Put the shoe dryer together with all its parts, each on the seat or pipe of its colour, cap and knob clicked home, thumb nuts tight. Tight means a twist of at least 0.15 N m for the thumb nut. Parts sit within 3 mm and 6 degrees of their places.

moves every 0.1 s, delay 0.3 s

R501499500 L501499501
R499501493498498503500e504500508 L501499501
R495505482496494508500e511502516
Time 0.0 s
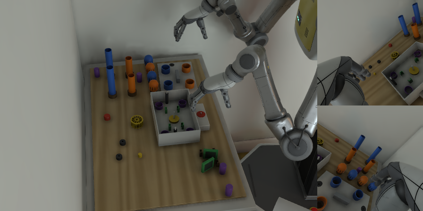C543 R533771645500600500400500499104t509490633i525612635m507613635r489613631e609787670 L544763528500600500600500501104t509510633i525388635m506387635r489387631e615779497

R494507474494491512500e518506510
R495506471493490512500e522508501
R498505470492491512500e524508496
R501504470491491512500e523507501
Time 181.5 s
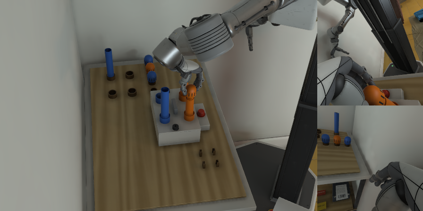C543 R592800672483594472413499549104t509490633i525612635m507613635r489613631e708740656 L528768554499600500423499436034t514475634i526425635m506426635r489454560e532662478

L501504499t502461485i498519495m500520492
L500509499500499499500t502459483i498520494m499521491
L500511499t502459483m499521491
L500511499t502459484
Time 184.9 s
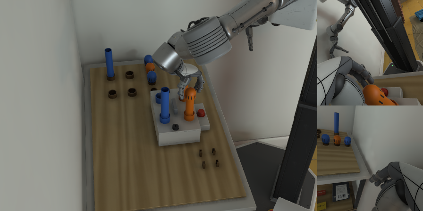C543 R592800672483594472413499549104t509490633i525612635m507613635r489613631e708740656 L527772554499600500424499435059t513487634i526411635m507412635r489457568e531665479

Lr500500501
hold
L500492498
L500479498
L498474506e498485502
L492479520500499500500
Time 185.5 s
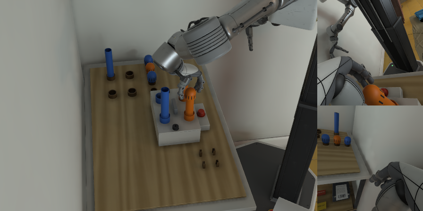C543 R592800672483594472413499549104t509490633i525612635m507613635r489613631e708740656 L527772554499600500424499435059t512487634i526411635m507412635r489457571e531665479

L486492533
L482507541500498500500
L480516544
L480519544501498500500
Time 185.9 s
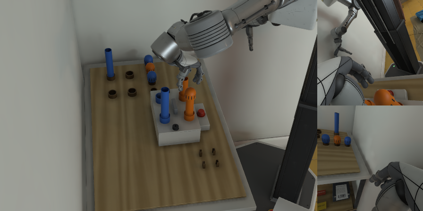C543 R592800672483594472413499549104t509490633i525612635m507613635r489613631e708740656 L526763558499600500424499435059t512487634i526411635m507412635r489457571e531660479

L481520544501498500500e470528539
L482521544501498500500
L481521545501498501500
L481521545501498501500
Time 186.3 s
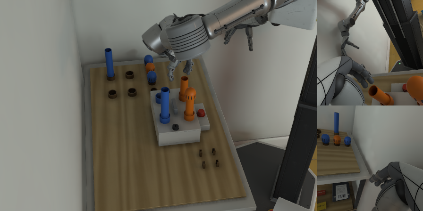C543 R592800672483594472413499549104t509490633i525612635m507613635r489613631e708740656 L517768577500600499426499433059t512487634i526411635m507412635r489457571e518671492

L481521544501498501500
L481521544501498501500e484524547
L481521544501497501500
L481521544
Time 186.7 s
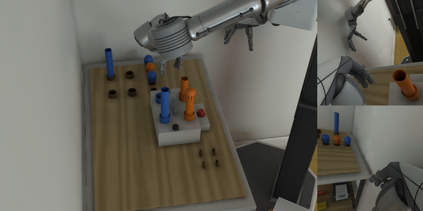C543 R592800672483594472413499549104t509490633i525612635m507613635r489613631e708740656 L509777597500600500428500431059t512487634i526411635m507412635r489457571e508683509

L481521543500498501500
L481521543500498501500
L481521543501498501500
L482520541501498501500e503520556
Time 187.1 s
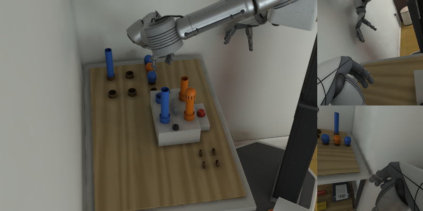C543 R592800672483594472413499549104t509490633i525612635m507613635r489613631e708740656 L499787620501600500430500428059t512487634i526411635m507412635r489457571e503696533

L484518536501498501500
L487514529
L492510518501499501500
L497504506
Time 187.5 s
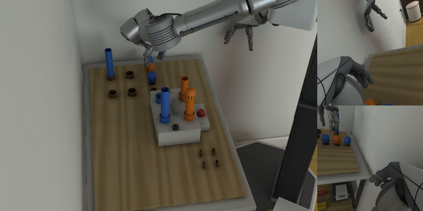C543 R592800672483594472413499549104t509490633i525612635m507613635r489613631e708740656 L492795636501600500432501427059t512487634i526411635m507412635r489457571e503703550

hold
hold
hold
L500511499499499501500t501496500i500504500m500504500
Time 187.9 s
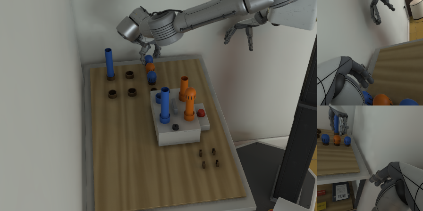C543 R592800672483594472413499549104t509490633i525612635m507613635r489613631e708740656 L488800646501600500433501426059t512487634i526411635m507412635r489457571e505707561

L500522499499499502500t501495500i500505500m500505500
L501524499i500505500m500505500
L501519499t501496501i500505500m500505500
L502515498t501496501i500505500m500505500
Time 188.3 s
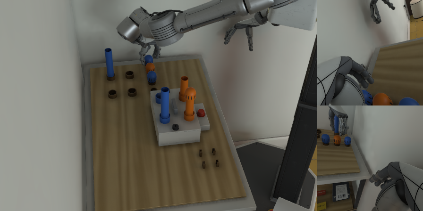C543 R592800672483594472413499549104t509490633i525612635m507613635r489613631e708740656 L487802646500600500433500425058t513486634i526412635m507412635r489457571e506708562

L501510498i500505500m500505500
L501505498t501496500i500505500m500505500
Lt501495500i500505500m500505500
Lt501495500i500505500m500505500
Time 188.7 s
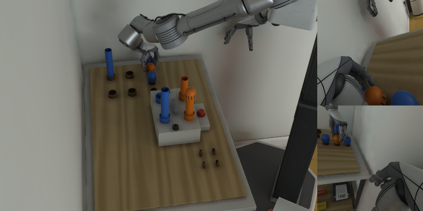C543 R592800672483594472413499549104t509490633i525612635m507613635r489613631e708740656 L487811646499600500434499425045t513481634i526419635m507419635r489457571e510714567

Lt500500499i500502500m500501500
Lt501489498i499505499m500505498r500500499
L501498498t502477494i498510497m499510496r500500497
L501494498t503469491i498514496m499514495
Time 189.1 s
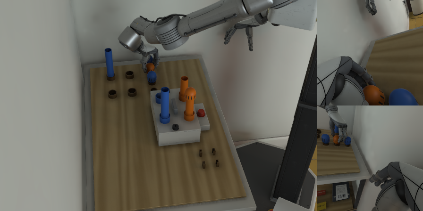C543 R592800672483594472413499549104t509490633i525612635m507613635r489613631e708740656 L487812646499600500434499425037t514477635i526424636m507424636r489457571e510715567

L500488499t503470491i498514496r500500497e496491504
L500481498t503470491i498515496m500514495r500500497
L502474498t502471491r500500497
L506468492t502471491r500500497
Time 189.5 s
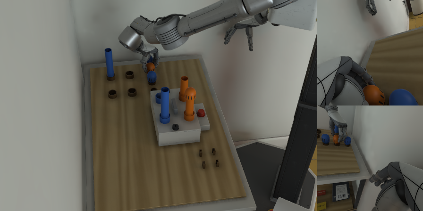C543 R592800672483594472413499549104t509490633i525612635m507613635r489613631e708740656 L487811646499600500434499425034t514475634i526425635m506425635r489457569e510714567

L509462484500499499500t502471491r500499497
L514462473t502471491r500499497e488472464
L519463465500499499500t502471491r500499497
L523467460500499499500t502471491
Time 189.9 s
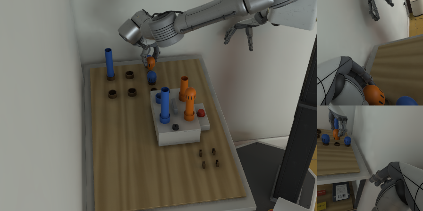C543 R592800672483594472413499549104t509490633i525612635m507613635r489613631e708740656 L488801645498600500434499425034t514475634i526425635m507425635r489457565e505707560

L525471457500499499500t502471491r500499498
L526473455500499499500t502471491e503476455
L525475455500499499500t502471491r500498499e506476457
L525476455500499499500t502471491e509477458
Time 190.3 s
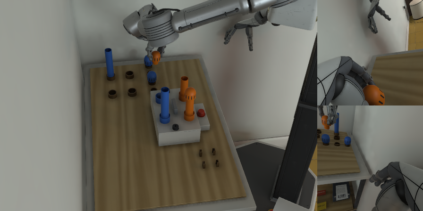C543 R592800672483594472413499549104t509490633i525612635m507613635r489613631e708740656 L495785631499600500435499424034t514475634i526425635m507425635r489455562e501694540

L526476454500499499500t502471491e512477459
L526477454500499499500t501471491e515477460
L526478454500499499500t501471491e518478462
L526480455500499498500t501471491e520477463
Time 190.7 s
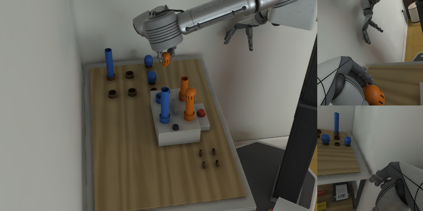C543 R592800672483594472413499549104t509490633i525612635m507613635r489613631e708740656 L506774613498600500436499423034t514475634i526425635m507425635r489453560e504682518

L524484457t501471491
L519493464500499499500t501471491
L514502474t501471491
L508504485t501471491
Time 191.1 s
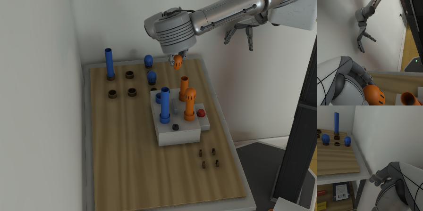C543 R592800672483594472413499549104t509490633i525612635m507613635r489613631e708740656 L517764594499600501438500422034t514475634i526425635m507425635r489453560e513671499

Lt501471491
Lt501471491
Lt501471491
L501502499499500500500t501471491
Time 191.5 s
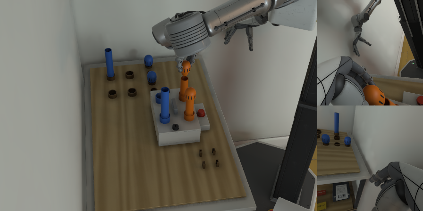C543 R592800672483594472413499549104t509490633i525612635m507613635r489613631e708740656 L523763583500600501439500421034t514475634i526425635m507425635r489453560e520667490

L501508499t501471491
L500515500498500500500t500471491
L500515500t500471491
L500511500t500471491
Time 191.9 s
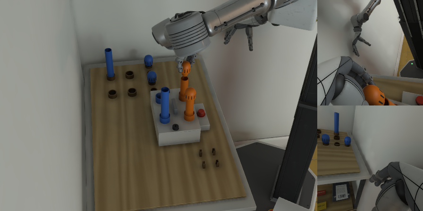C543 R592800672483594472413499549104t509490633i525612635m507613635r489613631e708740656 L524763582500600500439500421034t514475634i526425635m507425635r489453560e519667490

Lt500471491
L501501498t500471491
L501501498t500471491
Lt500471491
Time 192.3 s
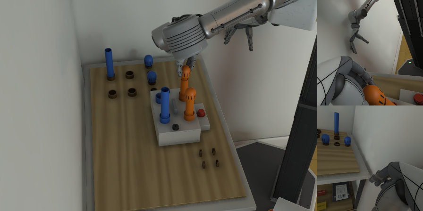C543 R592800672483594472413499549104t509490633i525612635m507613635r489613631e708740656 L523769583500600498438499421034t514475634i526425635m507425635r489453560e518671492

Lt500471491
Lt500471491
L500503498t502461486i498521494m499519493
L500509498500499499500t502459484i498522493m499520492
L501512499t502459484
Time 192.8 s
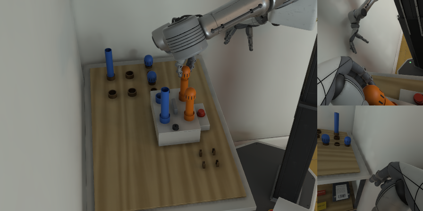C543 R592800672483594472413499549104t509490633i525612635m507613635r489613631e708740656 L523769583500600498438499421034t514475634i526425635m507425635r489453560e518671492

L501512499t502458483
L500510498t502459483
L500509498t502459483
L501507498t502459483
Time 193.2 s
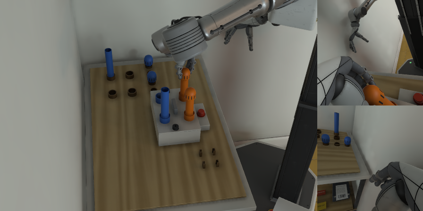C543 R592800672483594472413499549104t509490633i525612635m507613635r489613631e708740656 L523772583501600498439499421033t514475634i527425635m506426635r489453560e518673493

L501504498t505458483
L500503498t505458483
Lt505458483
Lt505458483
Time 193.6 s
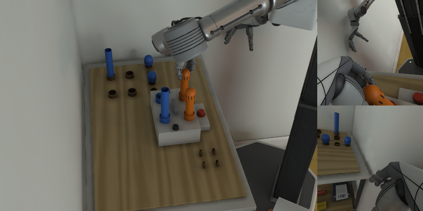C543 R592800672483594472413499549104t509490633i525612635m507613635r489613631e708740656 L523773583501600498439499421033t514475633i527426635m506426634r489453560e517674493

Lt505458483
Lt505458483
L500502498t505458483
L500501497t505458483
L499501497t505458483
Lt505458483
Lt505458483
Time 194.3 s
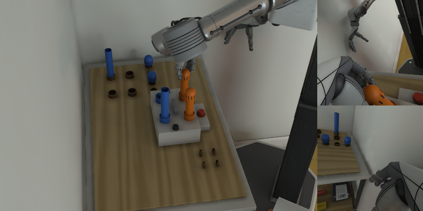C543 R592800672483594472413499549104t509490633i525612635m507613635r489613631e708740656 L523772583501600498439499421033t514475634i527426635m506426635r489453560e518674493

Lt505458483
Lt505458483
Lt502478494i498511497m500510496
Lt500499500i500501500m500501500
L500501497t500501500i500499500m500499500
hold
Lt500500499i500499500m500499500
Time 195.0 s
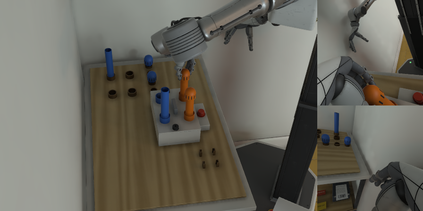C543 R592800672483594472413499549104t509490633i525612635m507613635r489613631e708740656 L523772583501600498439499421034t514475634i527425635m507426635r489453560e518674493

hold
Lt499504500i500496500m500496500
Lt499508500i499491500m500491500r500502505
Lt498509501i499488500m500487500r500503507
Li499492500m500491500r500503507
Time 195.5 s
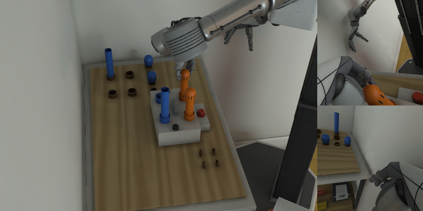C543 R592800672483594472413499549104t509490633i525612635m507613635r489613631e708740656 L523773583501600498439499421038t514477633i527423635m507423635r489453560e518674493

Lm500497500r500501506
hold
Lr500500503
hold
